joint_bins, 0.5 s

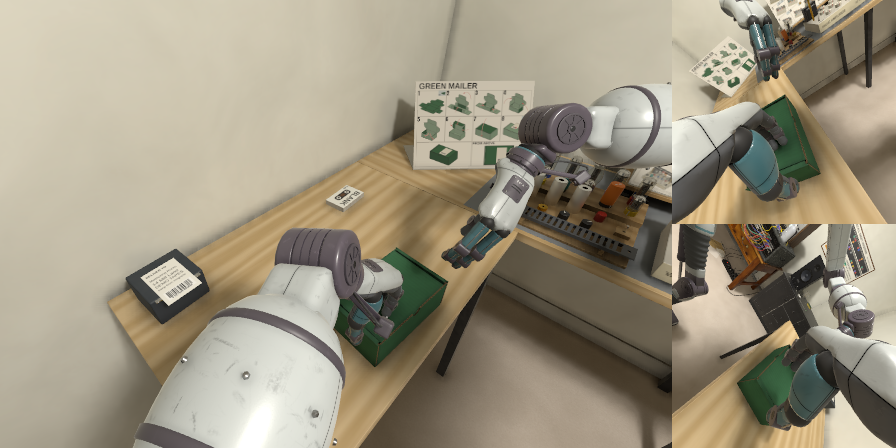R joints 51 73 -43 127 97 -52 -72, 529 -228 172, 41 11 -90, -22 98 2, 78, tips 22 9 153, 30 107 155, 6 108 155. L joints 78 40 -74 110 81 -61 -26, 580 -6 103, 2 4 -100, -3 100 4, 62, tips 21 -16 153, 30 -99 154, 6 -100 155. Torso joints 512. Base. Camera 397 292 615, 51 -57 -64, -74 -67 0

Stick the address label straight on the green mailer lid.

155 98 118 84 129 86 175 88 128 140 128 128 114 128 128 114 128 113 153 141 146 78 169 182 95 128 125 128 128 132 128 128 133 128 128 128 128 128
